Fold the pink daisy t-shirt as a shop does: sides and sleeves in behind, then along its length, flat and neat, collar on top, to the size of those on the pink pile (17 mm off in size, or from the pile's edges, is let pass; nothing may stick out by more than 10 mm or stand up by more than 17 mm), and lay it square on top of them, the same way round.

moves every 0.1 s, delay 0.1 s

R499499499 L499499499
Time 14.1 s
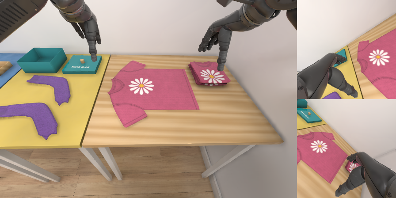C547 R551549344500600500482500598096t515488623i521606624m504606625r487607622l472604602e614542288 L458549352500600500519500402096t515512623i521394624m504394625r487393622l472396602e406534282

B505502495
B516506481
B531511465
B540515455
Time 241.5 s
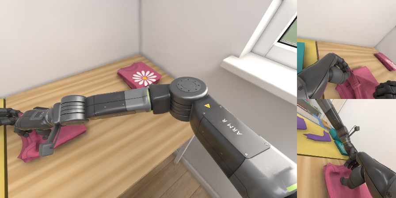C547 R408603301458591502410457504037t515521625i521573625m504573625r487573622l472575610e528561309 L380605320582546534543491410000t516455622i521441625m504444624r488446622l472444609e365556209

R501507499
R501506499
R501504498
R500502499
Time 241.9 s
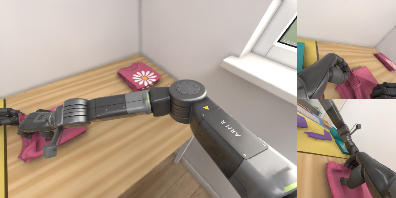C547 R408606301458591502410458504037t515521625i521573625m504573625r487573622l472575610e529564309 L380605320582546534543491410000t516455622i521441625m504444624r488446622l472444609e365556209

hold
R501499499
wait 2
R499500499
R496501498
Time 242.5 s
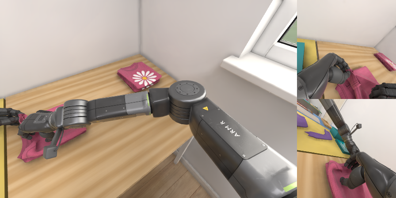C547 R408606301458591502410458504037t515521625i521573625m504573625r487573622l472575610e528564309 L380605320582546534543491410000t516455622i521441625m504444624r488446622l472444609e365556209

R494502497
R494501497
R493500496
R492500495
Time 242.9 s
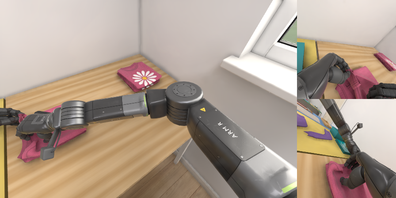C547 R406607301458591502410458504037t515521625i521573625m504573625r487573622l472575610e526565308 L380605320582546534543491410000t516455622i521441625m504444624r488446622l472444609e365556209

R491500494
R491499493
R491498493
R491497492
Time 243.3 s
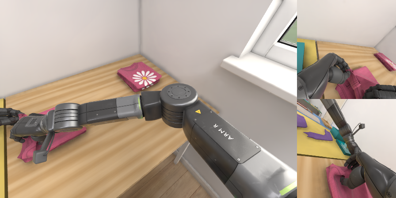C547 R402608299458591502409458504037t515521625i521573625m504573625r487573622l472575610e523565306 L380605320582546534543491410000t516455622i521441625m504444624r488446622l472444609e365556209

R491496491
R492495491
R492495490
R492495490
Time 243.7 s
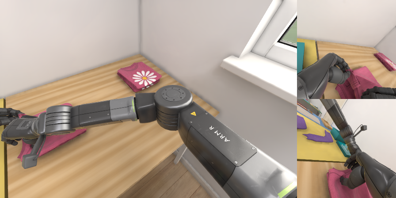C547 R398607296458591502410458504037t515521625i521573625m504573625r487573622l472575610e519565304 L380605320582546534543491410000t516455622i521441625m504444624r488446622l472444609e365556209

R492495491
R493495491
R494496492
R494496491
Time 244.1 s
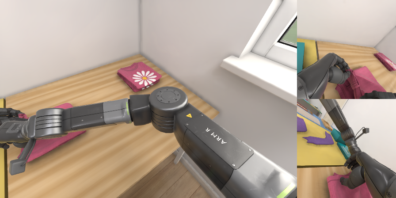C547 R395606293458591502409458504037t515521625i521573625m504573625r487573622l472575610e515565302 L380605320582546534543491410000t516455622i521441625m504444624r487446622l472444609e365556209

R494497492
R495497493
R496497494
R497497495
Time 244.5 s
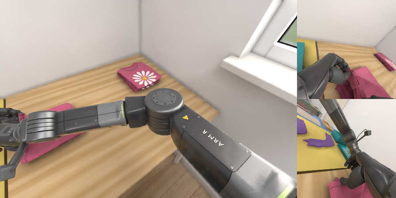C547 R392605290458591502410458504037t515521625i521573625m504573625r487573622l472575610e513565301 L380605320582546534543491410000t516455622i521441625m504444624r488446622l472444609e365556209

R498498497
hold
hold
hold
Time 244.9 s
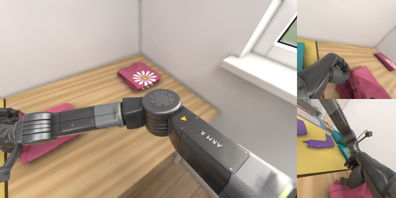C547 R391604289458591502410458504037t515521625i521573625m504573625r487573622l472575610e511565300 L380605320582546534543491410000t516455622i521441625m504444624r488446622l472444609e365556209

R503496498500502499500t500503500r500498500l500498500
R505493498499503498500t501508499i500497500m500499500r500496500l500496500
R506491497499504498500t500504500i500496500m500496500
R507491498498505498500t500505499i500498500m500498500r500496500l500497500
R509492497498506497500t500500501i500499500m500499500
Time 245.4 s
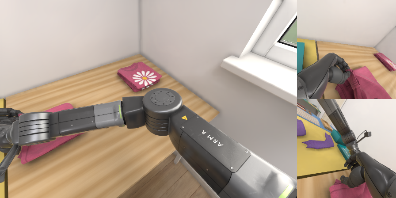C547 R392603288460591502409459508030t515526624i521570625m504572625r487570622l472572610e512564300 L380605320582546534543491410000t516455622i521441625m504444624r488446622l472444609e365556209

R510494497498507496500t500501500i500499500
R512496496498509495500t501508498i500495499m500497499
R514498496497510495500t500501500i500500501m500499500
R518500496496512494500t500507499i500498500m500498500
